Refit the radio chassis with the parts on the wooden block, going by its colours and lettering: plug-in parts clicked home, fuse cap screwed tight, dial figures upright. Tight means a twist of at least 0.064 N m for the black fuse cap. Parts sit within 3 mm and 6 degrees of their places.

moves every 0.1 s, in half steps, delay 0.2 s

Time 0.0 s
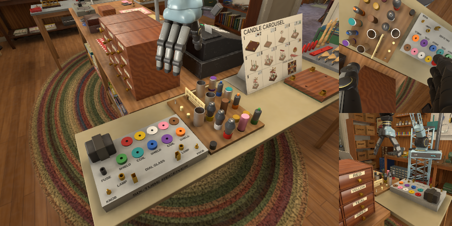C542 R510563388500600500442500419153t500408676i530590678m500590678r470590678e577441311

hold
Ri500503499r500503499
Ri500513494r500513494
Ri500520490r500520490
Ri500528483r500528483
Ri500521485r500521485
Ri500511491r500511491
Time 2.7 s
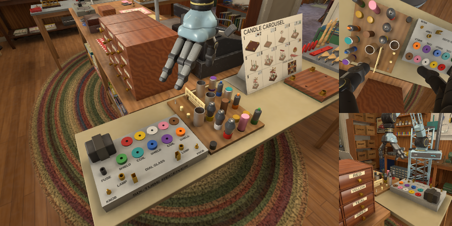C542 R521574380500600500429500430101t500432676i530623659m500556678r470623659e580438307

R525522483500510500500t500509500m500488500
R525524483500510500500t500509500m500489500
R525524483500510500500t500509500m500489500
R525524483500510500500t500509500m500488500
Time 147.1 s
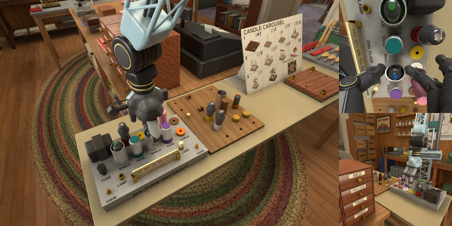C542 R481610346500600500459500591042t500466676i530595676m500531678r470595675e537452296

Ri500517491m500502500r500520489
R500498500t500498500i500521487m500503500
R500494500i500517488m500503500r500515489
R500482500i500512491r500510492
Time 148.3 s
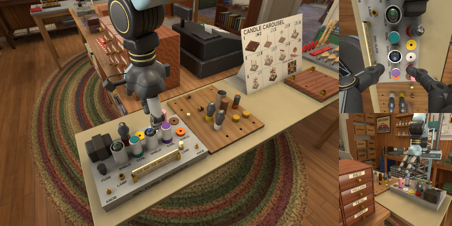C542 R485588348500600500461500592044t500465676i530624657m500533678r470624657e549441289

R586518555498516498500t500509498i500496504m500487496r500496504
R593522560500516500500t500502500i500500501m500499500r500501500
R598520563502516500500t500505499i500498501m500494499r500499501
R601520560500516500500t500498501i500502498m500506502r500502498
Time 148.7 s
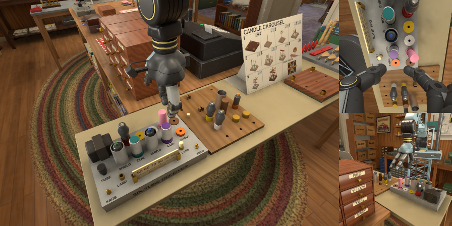C542 R503590360500600499471500596029t500471675i530623659m500523676r470623659e554440294

R600522562500518500500i500502498
R600524562500518498500r500503497
R600522562502518498500i500505496m500502501
R597522561502516500500
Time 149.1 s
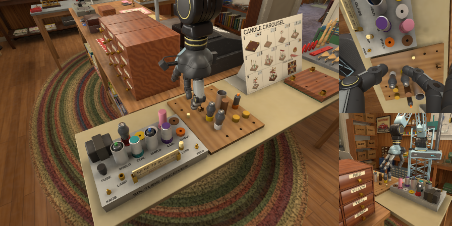C542 R521594371499600499482500598034t500470675i530621660m500528678r470622659e560442302

R597520561500516500500i500502498
R599522560500516500500
R600524562500518500500
R600524562502518500500
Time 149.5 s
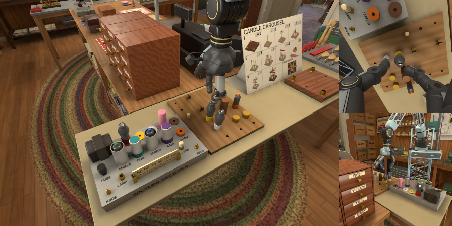C542 R540598383500600499493501600036t500470676i530625657m500529678r470622659e566444311

R595524561502516498500
R585526553502514498500
R572526545502512500500
R548522529500508500500
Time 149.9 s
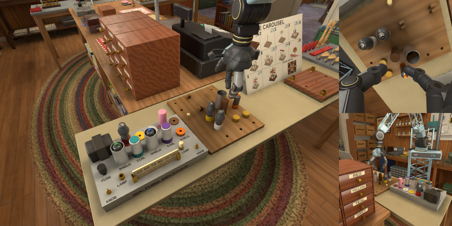C542 R562604397500600500506500600036t500470676i530625657m500529678r470622659e571449320

R523518514500504500500
R505510503
R500504500
hold
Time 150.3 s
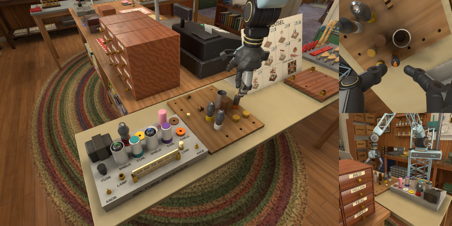C542 R568608401500600499510501599036t500470676i530625657m500529678r470622659e574452325

hold
hold
R500516498
R500532498
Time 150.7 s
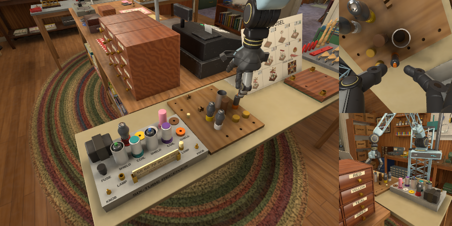C542 R568608401500600500510500600036t500470676i530625657m500529678r470622659e573452325

R500546500
R500544502t500501500m500498500r500503498
R500532500t500505500m500494500
R498520498t500508500m500491500
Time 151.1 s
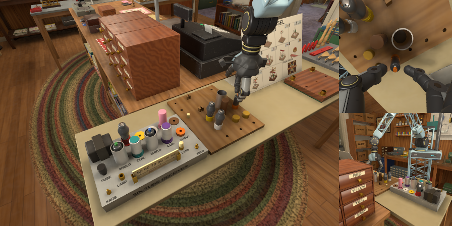C542 R568616401500600500510500600036t500470676i530625657m500528678r470623659e573456330

R498508498t500511500m500489500
Rt500504499i500499501m500493498r500500501
R500500500t500515494i500495504m500476489r500495504
Rt500527486i500493506m500458475r500493506
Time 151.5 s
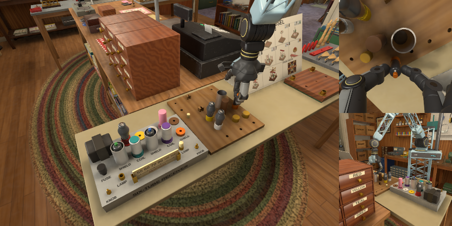C542 R568618401500600500510500600021t500477676i530625657m500521679r470625657e572457331

Rt500535482i500492506m500450467r500491508
Rt500534482i500492506m500450467r500494505
Rt500534482i500492506m500449466r500495503
R500492500i500492505r500495503
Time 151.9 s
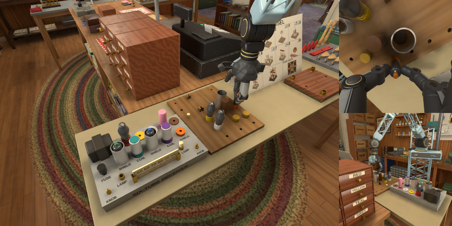C542 R568618401500600500510500600017t500479674i530615665m500519677r470613666e572457331

R500478500i500492505r500497502
R498452498i500492505
R491424494i500492505r500503498
R479406484i500492505
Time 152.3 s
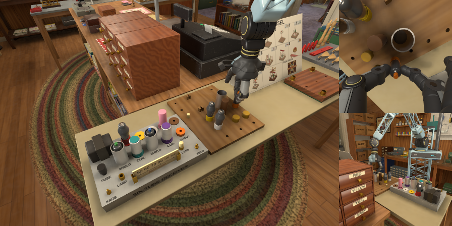C542 R568614401500600500510500600017t500479674i530606670m500519677r470605672e573455328

R463402475502502500500i500493504
R442414462
R423434448500504500500
R411456440e478472441
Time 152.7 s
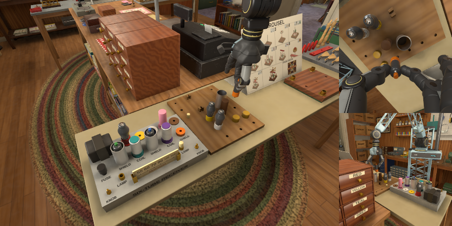C542 R559594395500600501511499599017t500479674i530598676m500519677r470605672e572444314

R404476437500504498500e474480450
R402490437500504500500e467488457
R400502436500504500500e462494460
R402508435500504500500e461498465
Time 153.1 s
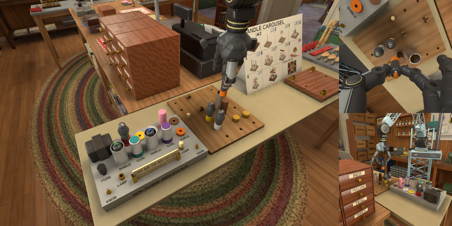C542 R542589384500600502514498599017t500479674i530597676m500519677r470605672e567440303

R402514435
R402520435500504502500
R404526437502504502500
R413536441
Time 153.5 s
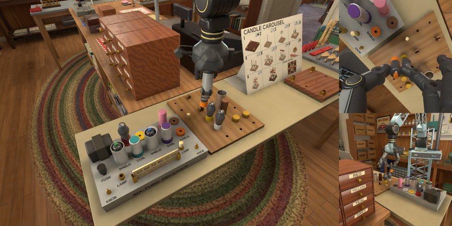C542 R523592370501600502516498599017t500479674i530597676m500519677r470605672e558440296

R425548449500502500500
R448552465
R472544483
R493528495
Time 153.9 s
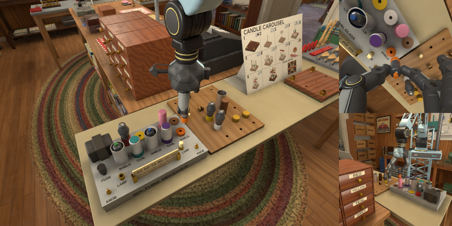C542 R507602360501600503518497598017t500479674i530597676m500519677r470605672e547444294

R500514500
hold
hold
hold
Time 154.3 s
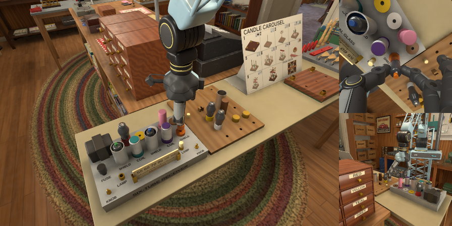C542 R506605359501600503518497598017t500479674i530597676m500519677r470605672e545446296

R500498498
R500500498
R500506498
R500514500
R500518500
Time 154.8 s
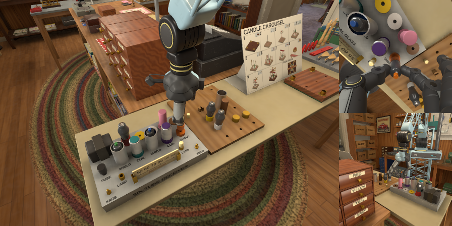C542 R506605359500600503518497598017t500479674i530597676m500519677r470605672e545446296

R500516500
R500516500
R500518500
R500520500
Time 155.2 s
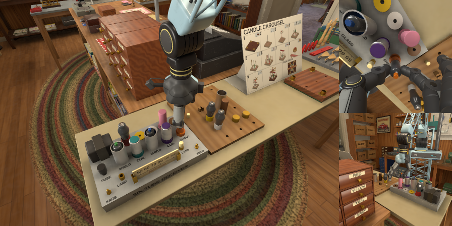C542 R506608359500600503518497598017t500479674i530597676m500519677r470605672e544448298

R500524500
R500524500
R500522502
R500512502
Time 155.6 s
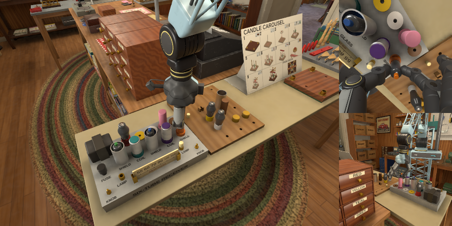C542 R506609359500600503518497598017t500480674i530597676m500520677r470605672e544448298

R500500502
R500500500
R500500500
hold
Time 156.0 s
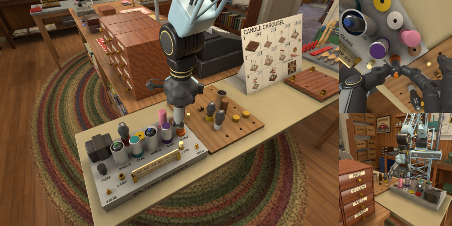C542 R506608359501600503518497598017t500479674i530597676m500519677r470605672e544448298

hold
Rt500518493m500471487r500501499
R500498500t500501500m500499500r500501500
Rt500499500m500500501
Rm500500499r500502499
R500498500t500500499m500499499
R500496500t500499499i500502499m500500499r500501500
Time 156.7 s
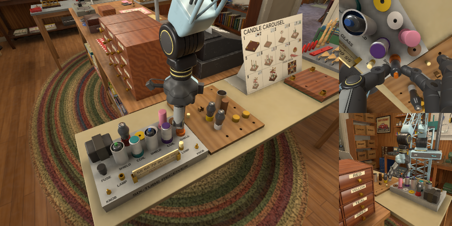C542 R506608359500600503518497598022t500477675i530597676m500522678r470605672e544448297

R500484500t500495500i500503498m500504500r500502499
R500466500t500492501i500515491m500507500r500509493
R502436502i500516490r500511492
R506412501t500496501i500516489m500503500
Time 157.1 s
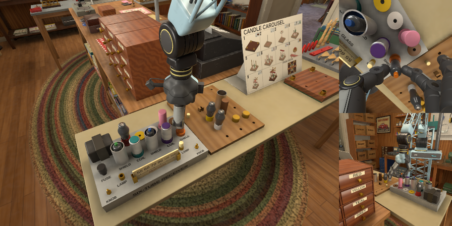C542 R506605359500600503518497598029t500473674i530602673m500525678r470608670e545446296

R517412505t500496501i500514489m500503501r500511491
R531428510i500511492r500509493
R547464522m500502500r500507494
R562494527i500503497
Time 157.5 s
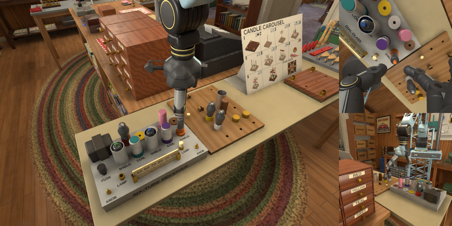C542 R509589360500600503518497598039t500468676i530621660m500530678r470621660e554438289

R582522533i500501499
R595534539498502500500r500502498
R604540541
R606540541
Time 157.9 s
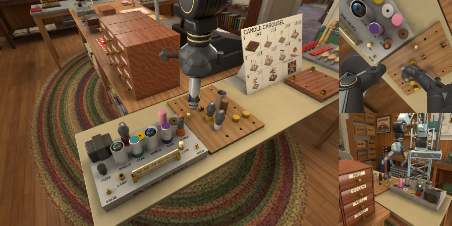C542 R525591367500600502519498598040t500467676i530625657m500531678r470623659e560438293

R604540541
R604540541500500498500
R604544541
R604546541500500500500
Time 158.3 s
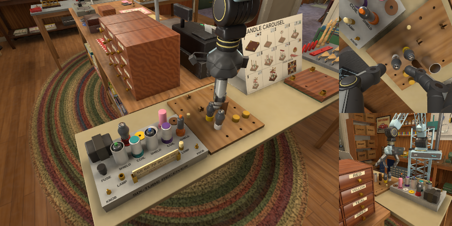C542 R543598374500600502519498598041t500467676i530625657m500531678r470623659e565440303

R601552540500500500500
R595556539
R582564533
R568568526500500500500
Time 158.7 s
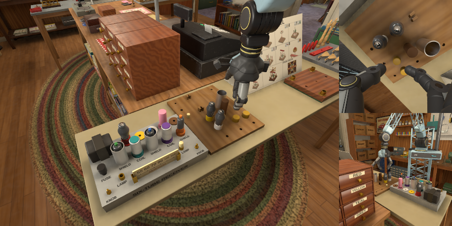C542 R566609383500600501519499598041t500467676i530625657m500531678r470623659e573446316

R544560516
R520544506
R504522501
hold
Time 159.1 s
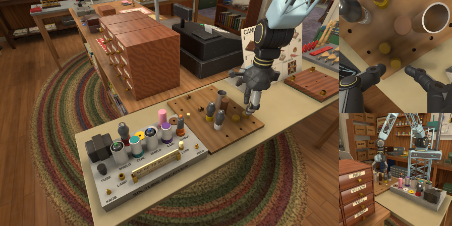C542 R576621387500600500519500598041t500467676i530625657m500531678r470623659e577453327

hold
hold
hold
hold
R498508498
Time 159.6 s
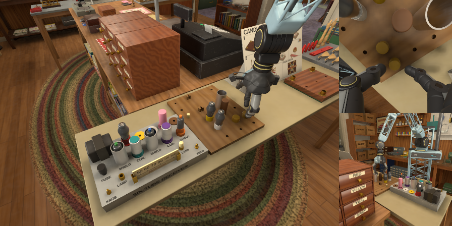C542 R576622387500600501519499598041t500467676i530625657m500531678r470623659e577453328

R496518499
R498526498
R500524500t500502500m500499500r500502498
R500518500t500505500m500495500
R500512500t500508500m500492500
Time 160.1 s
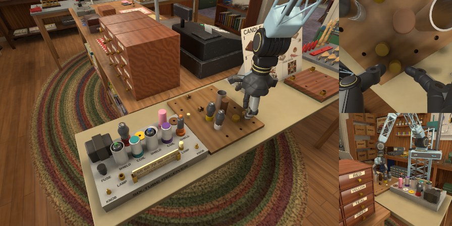C542 R575626387500600501519499598040t500467676i530625657m500531678r470623659e576456331

Rt500511500m500490500
Rt500502500m500498500
Rt500506498i500496504m500491497r500500499
Rt500511496i500493506m500481493r500497503
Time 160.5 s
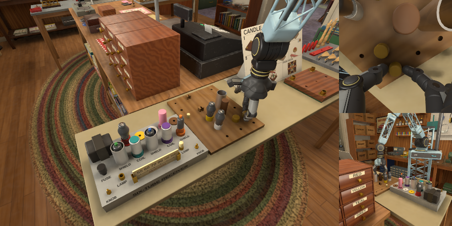C542 R575628387500600501519500598027t500474676i530625657m500524678r470622660e576457332

Rt500515495i500493506m500477491r500493505
Rt500514495i500492506m500479492r500493505
Rt500516495i500492506m500479492r500492506
R500492500i500492506r500492505
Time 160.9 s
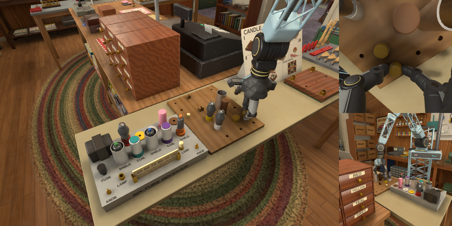C542 R575628387500600501519499598024t500475676i530617663m500522677r470614665e576457332

R498480500i500492505r500492505
R495458497500502500500i500492505
R488434490i500493504r500493504
R474416481500506500500i500492504
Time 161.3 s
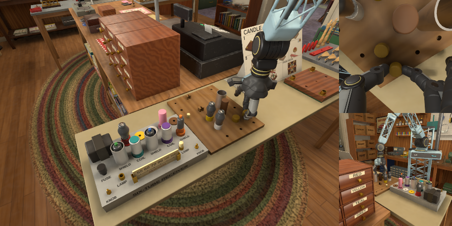C542 R575624387500600501519499598023t500475676i530607670m500522677r470606671e576454329

R459414465500512500500
R440426452498516498500i500494503r500497501
R428444445498518498500i500494503r500497501
R419462438498520500500
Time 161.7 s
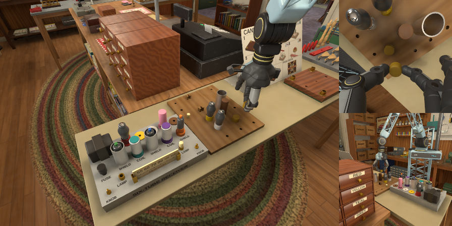C542 R567608381500600501526499597023t500475676i530599674m500522677r470600674e573444314

R414476433500522500500r500496501
R411488431500524500500
R410496432500524500500
R413502431498524500500
